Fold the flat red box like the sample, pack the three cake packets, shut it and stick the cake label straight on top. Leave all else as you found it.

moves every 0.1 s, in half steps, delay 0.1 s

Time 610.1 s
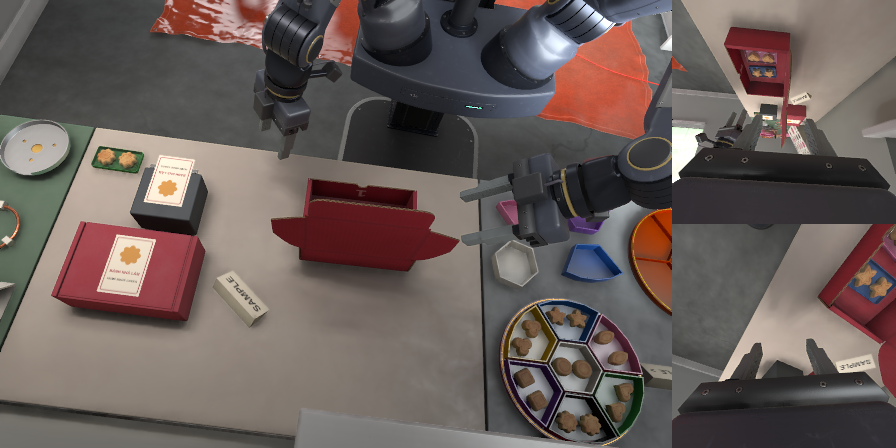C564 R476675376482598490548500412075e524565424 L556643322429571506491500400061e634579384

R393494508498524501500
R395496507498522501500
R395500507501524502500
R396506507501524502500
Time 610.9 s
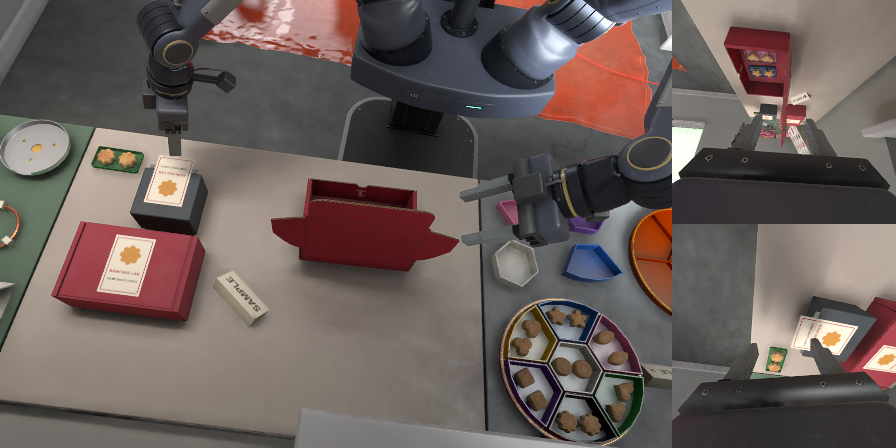C564 R427677379480598498512501401075e501581409 L555643322430571506491500400061e634579384

R396518507499524503500
R401522507499524503500
R424534506498522501500
R448544506498522501500
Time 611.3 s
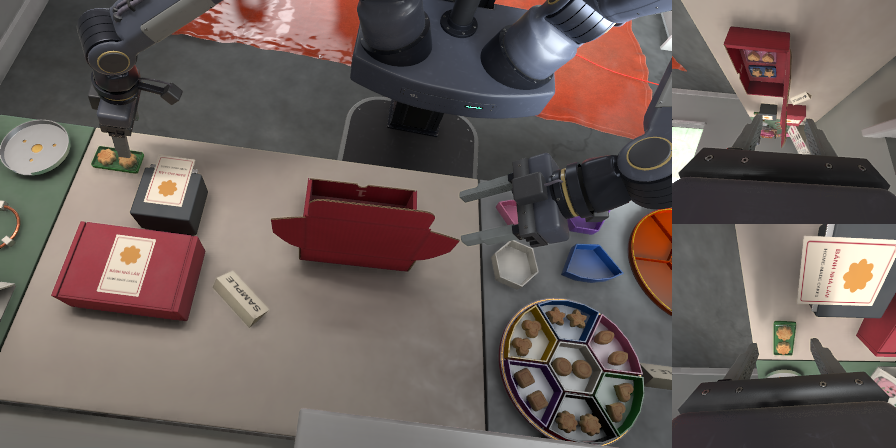C564 R408682380480598501496500400075e487596404 L555642322430571506491500400061e634579384

R477530503
R494510500501504502500
hold
hold
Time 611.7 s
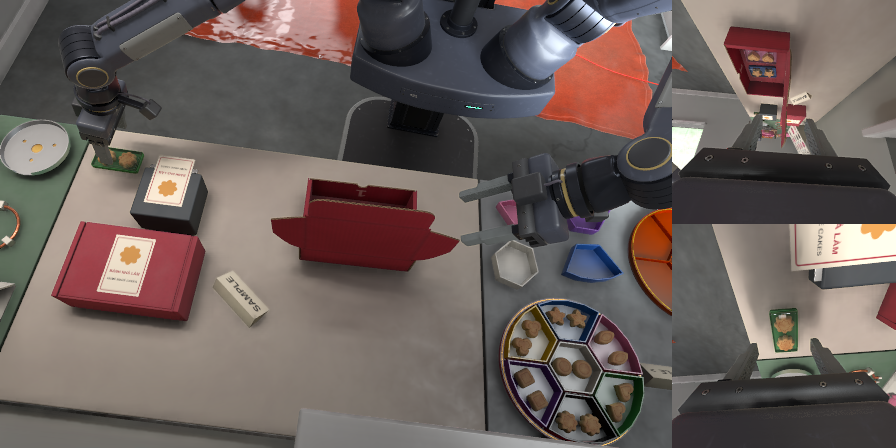C564 R403688381479598503488500401075e484601403 L555642322430571506491500400061e634579384

hold
hold
R503494501
hold
hold
